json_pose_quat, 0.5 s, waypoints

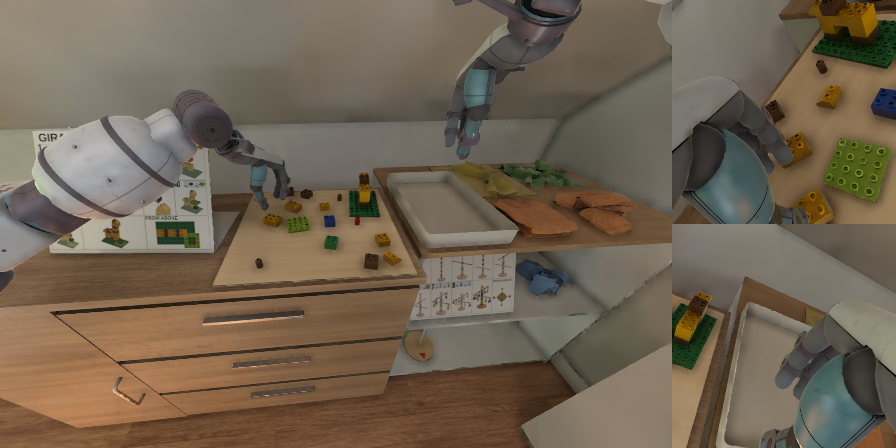R 722 -121 1131, 0 0 -100, 100 0 0, 44, tips 21 26 154, 30 90 155, 5 90 154. L 761 302 940, -1 0 -100, -96 28 1, 45, tips 22 -25 153, 30 -91 154, 5 -91 154. Base. Camera 260 18 1255, 79 16 -59, 20 -98 0
{"right": {"position": [0.722, -0.121, 1.131], "rotation": [0.002, -0.708, -0.706, 0.001], "gripper": 0.044, "thumb": [0.021, 0.026, 0.154], "index": [0.030, 0.090, 0.155], "middle": [0.005, 0.090, 0.154]}, "left": {"position": [0.761, 0.302, 0.940], "rotation": [0.005, 0.602, -0.799, -0.002], "gripper": 0.045, "thumb": [0.022, -0.025, 0.153], "index": [0.030, -0.091, 0.154], "middle": [0.005, -0.091, 0.154]}, "base": [0.000, 0.000, 0.000]}

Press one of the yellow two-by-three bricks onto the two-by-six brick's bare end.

{"right": {"position": [0.722, -0.121, 1.132], "rotation": [0.001, -0.708, -0.706, 0.002], "index": [0.030, 0.090, 0.154]}, "left": {"position": [0.749, 0.319, 0.922], "rotation": [0.004, 0.636, -0.771, -0.001], "middle": [0.005, -0.092, 0.154]}}
